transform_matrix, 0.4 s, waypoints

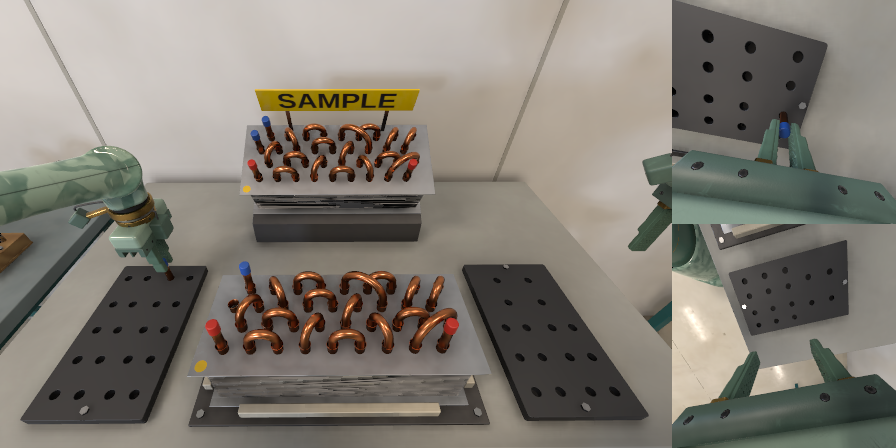R 444 -436 223, -1 0 -100, 100 1 -1, 70. L 590 350 67, 1 0 -100, 100 1 1, 14. Base. Head 0 41. Camera 174 0 525, 76 0 -65, 0 -100 0
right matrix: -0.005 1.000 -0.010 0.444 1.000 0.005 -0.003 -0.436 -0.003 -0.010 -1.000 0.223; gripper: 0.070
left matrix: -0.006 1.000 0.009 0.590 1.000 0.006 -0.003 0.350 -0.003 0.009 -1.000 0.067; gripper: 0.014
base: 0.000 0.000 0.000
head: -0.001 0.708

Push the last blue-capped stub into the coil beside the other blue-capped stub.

right matrix: -0.005 1.000 -0.011 0.444 1.000 0.005 -0.003 -0.436 -0.003 -0.011 -1.000 0.223
left matrix: -0.005 1.000 0.007 0.590 1.000 0.005 -0.003 0.350 -0.003 0.007 -1.000 0.074; gripper: 0.000
